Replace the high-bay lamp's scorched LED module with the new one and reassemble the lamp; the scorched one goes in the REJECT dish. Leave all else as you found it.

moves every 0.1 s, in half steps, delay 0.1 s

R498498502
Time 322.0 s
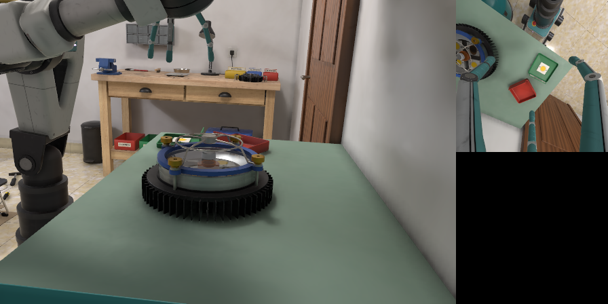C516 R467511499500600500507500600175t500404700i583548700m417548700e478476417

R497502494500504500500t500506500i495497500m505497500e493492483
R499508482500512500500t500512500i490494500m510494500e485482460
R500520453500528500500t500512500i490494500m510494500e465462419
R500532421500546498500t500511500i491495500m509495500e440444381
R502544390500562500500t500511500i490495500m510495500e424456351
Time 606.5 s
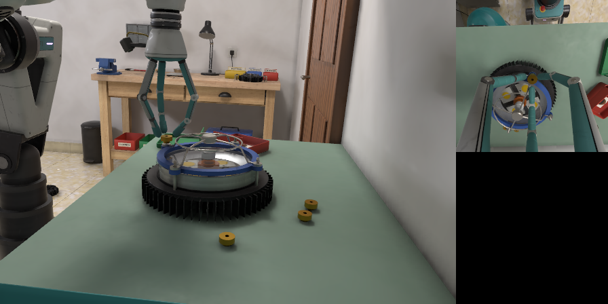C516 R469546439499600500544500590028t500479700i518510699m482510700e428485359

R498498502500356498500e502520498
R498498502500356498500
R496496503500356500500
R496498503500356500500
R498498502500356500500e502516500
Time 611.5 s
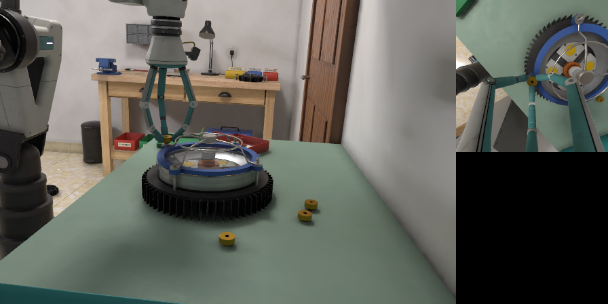C516 R469549439500600500535500406019t500485699i514508699m487508699e426480359

Rt500515495
Rt500508497i489495496m510493496
Rt500500501i500500501m500500501
Rt500499500i501500500m499500500
Rt500499500i501501500m499500500
Rt500498499i501501499m498501499
Rt500498500i501501500m498501500
Rt500498500i501501500m498501500
hold
R498494502500490500500
R498488502500472500500t500499500m499500500
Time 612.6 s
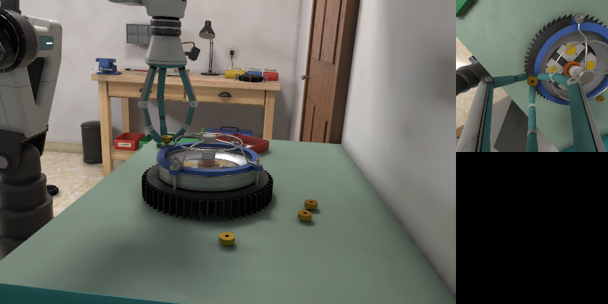C516 R469549439499600500536500407027t500481699i518510700m483510699e426480359

R498484502500440500500
R498482502500404498500t500499500e497506496
R498484502500376498500e497510494
R498488502500362500500e499516494
R498492502500358500500e501518496
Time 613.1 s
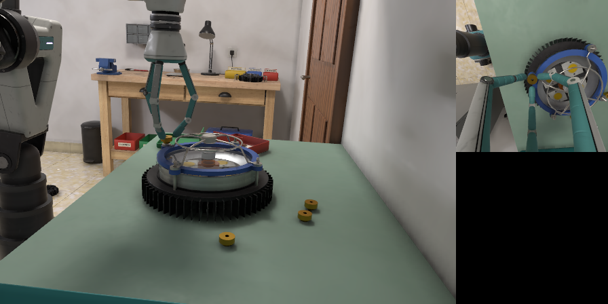C516 R469547439500600500586500449028t500480699i518510700m483510699e426481359

R498496502500356500500m499500500e503520495
R498498502500356500500
R498498502500356500500
R498498502500356500500
R498498502500356500500e501518496
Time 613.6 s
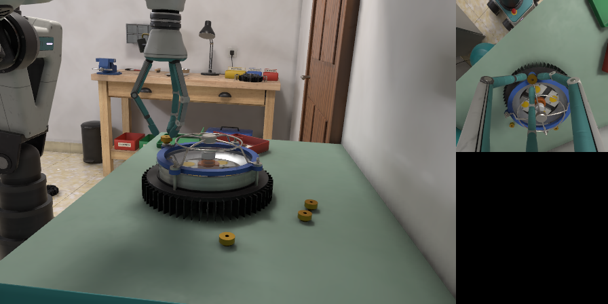C516 R469546439500600500588500547029t500479699i518510700m482510699e428485359

R498498502500356498500
R498498502500356498500
R498498502500356498500
R498498502500356500500e501522496
R498498502500356500500
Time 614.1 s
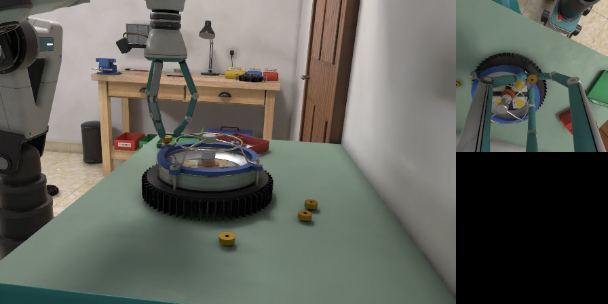C516 R469547439500600501494499600029t500479699i518510700m482510699e429489359

R498496502500356500500
R496498503498356500500e504518499
R498498502500356498500
R496498503500356498500
R496498503500356498500e499520496
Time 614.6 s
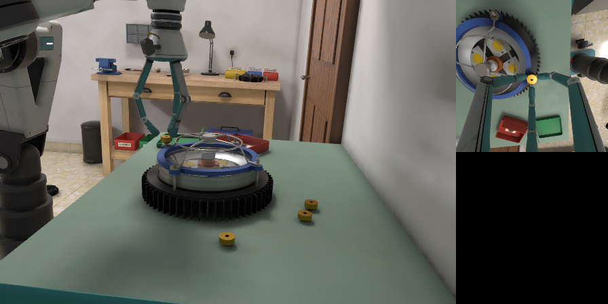C516 R469546439500600500411500546029t500479699i518510700m482510699e430493359

R498498502500356500500
R498496502500356500500
R498500502500356500500e500518498
R498504500500356498500
R498510502500356498500
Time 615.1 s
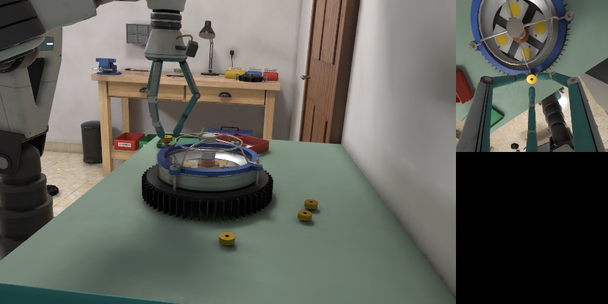C516 R469547439500600500410500456029t500479699i518510700m482510699e431496359

R498516502500356498500
R498514502500382500500t500504500i496497500m504498500e497526494
R498508502500426500500e495512495
Rt500504500i496497500m504498500
R498498502500490500500t500499500i500500499m504498500
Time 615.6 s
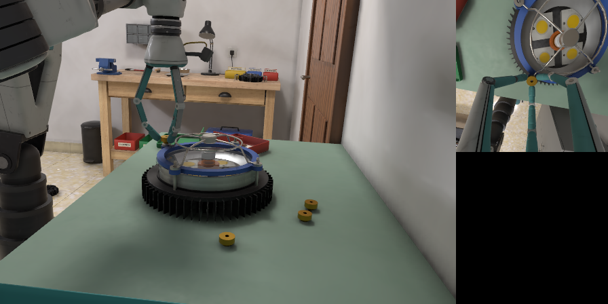C516 R469549439500600500463500407022t500482699i515509700m485509699e431500359

Rt500504498i493496497m505497498
Rt500509497i488493495m510494496
Rt500512497i485491495m513493495
R496498503t500511497m513493495
R496498503500526500500
R496498503500570500500
